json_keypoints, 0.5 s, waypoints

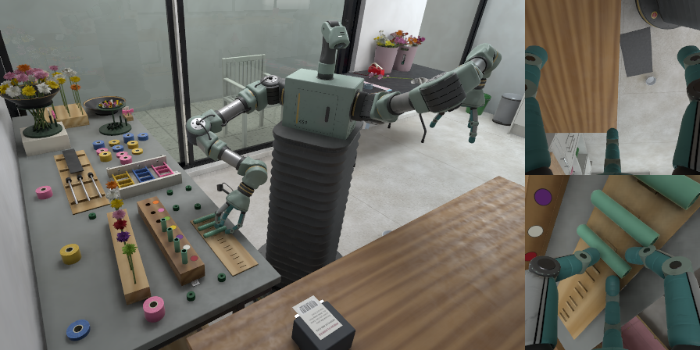R 505 -180 28, 54 -29 -79, -69 37 -62, 34, tips 0 -25 147, 22 12 147, -21 13 146. L 48 504 405, 0 0 -100, 0 -100 0, 142, tips 0 82 147, 71 -41 147, -71 -41 147. Base. Camera 1363 370 858, -78 -36 -51, -44 90 4
{"right": {"points": [440.0, -144.3, 122.7, 523.6, -189.8, 44.7, 486.2, -169.5, 11.5], "thumb": [0.0, -24.9, 146.6], "index": [21.9, 12.3, 146.7], "middle": [-21.5, 12.6, 146.3]}, "left": {"points": [47.8, 504.2, 525.1, 47.6, 422.9, 405.3, 47.5, 585.0, 404.9], "thumb": [0.0, 82.0, 146.6], "index": [71.1, -41.0, 146.5], "middle": [-71.1, -41.0, 146.5]}, "base": [0.0, 0.0, 0.000]}

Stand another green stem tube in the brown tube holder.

{"right": {"points": [440.1, -144.5, 122.8, 514.0, -184.7, 36.2, 496.0, -175.0, 20.2], "thumb": [0.0, -24.3, 146.8], "index": [4.9, 2.8, 142.2], "middle": [-5.2, 3.7, 142.2]}, "left": {"points": [47.9, 503.9, 525.1, 47.6, 422.7, 405.2, 47.6, 584.8, 405.0]}, "base": [0.0, -0.1, 0.000]}
